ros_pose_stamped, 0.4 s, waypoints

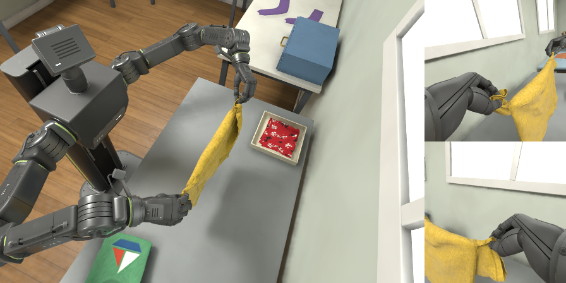R 559 -196 1202, 18 65 -74, 93 13 34, 0, tips 13 38 102, 18 48 106, 3 47 104, -10 43 102, -24 44 92. L 561 187 1201, 5 -58 -81, -85 40 -34, 1, tips 13 -37 103, 18 -53 105, 4 -50 105, -10 -46 102, -23 -48 92. Base. Camera 662 -378 1797, -15 52 -84, 90 42 10
right_pose: {position: {x: 0.5590, y: -0.1955, z: 1.2015}, orientation: {x: -0.570, y: -0.738, z: -0.335, w: 0.135}}
right_gripper: {position: 0.0000}
right_thumb: {thumb_x: 0.0133, thumb_y: 0.0379, thumb_z: 0.1024}
right_index: {index_x: 0.0181, index_y: 0.0478, index_z: 0.1057}
right_middle: {middle_x: 0.0031, middle_y: 0.0467, middle_z: 0.1040}
right_ring: {ring_x: -0.0101, ring_y: 0.0429, ring_z: 0.1023}
right_little: {little_x: -0.0236, little_y: 0.0445, little_z: 0.0918}
left_pose: {position: {x: 0.5609, y: 0.1865, z: 1.2009}, orientation: {x: 0.471, y: -0.827, z: 0.279, w: 0.126}}
left_gripper: {position: 0.0012}
left_thumb: {thumb_x: 0.0133, thumb_y: -0.0373, thumb_z: 0.1030}
left_index: {index_x: 0.0181, index_y: -0.0525, index_z: 0.1048}
left_middle: {middle_x: 0.0036, middle_y: -0.0495, middle_z: 0.1050}
left_ring: {ring_x: -0.0101, ring_y: -0.0461, ring_z: 0.1018}
left_little: {little_x: -0.0227, little_y: -0.0482, little_z: 0.0919}
base: {forward: 0.0000, left: 0.0000, turn_left: 0.000}

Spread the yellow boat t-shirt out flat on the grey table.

right_pose: {position: {x: 0.5172, y: -0.1957, z: 1.1711}, orientation: {x: -0.570, y: -0.738, z: -0.335, w: 0.135}}
right_thumb: {thumb_x: 0.0144, thumb_y: 0.0476, thumb_z: 0.0983}
right_index: {index_x: 0.0170, index_y: 0.0389, index_z: 0.1017}
right_middle: {middle_x: 0.0035, middle_y: 0.0454, middle_z: 0.1031}
right_ring: {ring_x: -0.0102, ring_y: 0.0429, ring_z: 0.1023}
right_little: {little_x: -0.0234, little_y: 0.0459, little_z: 0.0918}
left_pose: {position: {x: 0.5194, y: 0.1870, z: 1.1707}, orientation: {x: 0.471, y: -0.827, z: 0.279, w: 0.126}}
left_gripper: {position: 0.0000}
left_thumb: {thumb_x: 0.0146, thumb_y: -0.0471, thumb_z: 0.0984}
left_index: {index_x: 0.0175, index_y: -0.0473, index_z: 0.1036}
left_middle: {middle_x: 0.0038, middle_y: -0.0456, middle_z: 0.1038}
left_ring: {ring_x: -0.0101, ring_y: -0.0460, ring_z: 0.1018}
left_little: {little_x: -0.0227, little_y: -0.0481, little_z: 0.0919}
base: {forward: -0.0002, left: -0.0002, turn_left: 0.000}
